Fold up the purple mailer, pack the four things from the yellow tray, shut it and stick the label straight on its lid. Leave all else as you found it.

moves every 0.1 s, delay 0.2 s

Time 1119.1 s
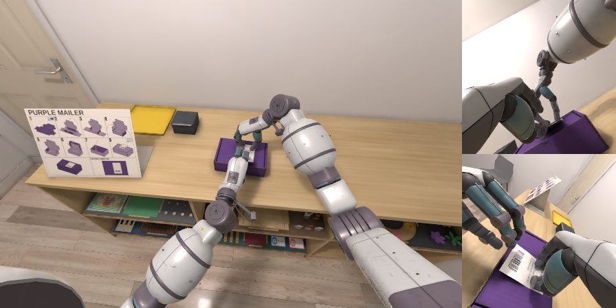C550 R518655395500600500403500525023t524537653i530580654m506581654e585630293 L510646366520554582488584447025t522465653i530420654m506419654e418657227 E506550

L443488495488503503500e418463520
L442488496488503503500e417454521
Rt497496500 L443489495488503504500e421447518
L444489495488503504500e433448507
L447490496489503503500e442447501
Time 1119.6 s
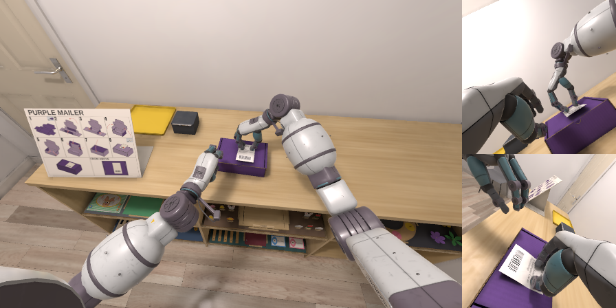C550 R518655394500600500403500525023t524537653i530580654m506581654e585630293 L480639360521570568479571433025t522465653i530420654m506419654e373635235 E506550

L451490496490502503500
L461492498492502503500
R501514501 L473495499494501502500
L486498501
L496501501498500501500
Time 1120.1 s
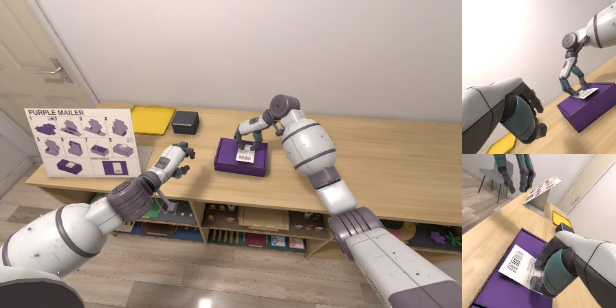C550 R518655395500600500403500525023t524536652i530579654m506581654e585630293 L457635357520581555473559424025t522465653i530420654m506419654e348609236 E506550

hold
hold
R500497498
R499493491
R497492479
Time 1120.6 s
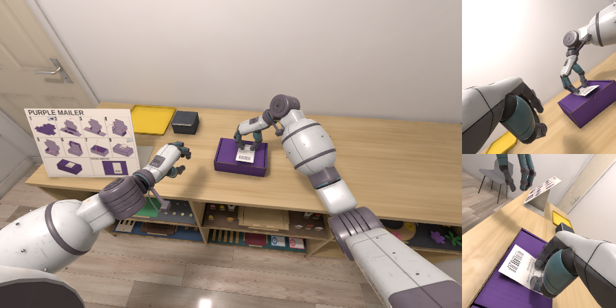C550 R518655394500600500403500525024t524536652i530580654m506581654e585630293 L456635356519582554472557423025t522465653i530420654m506419654e346606236 E506550

R496497468499500500500m500501500
R496503470 L500501498
R498505484
hold
hold
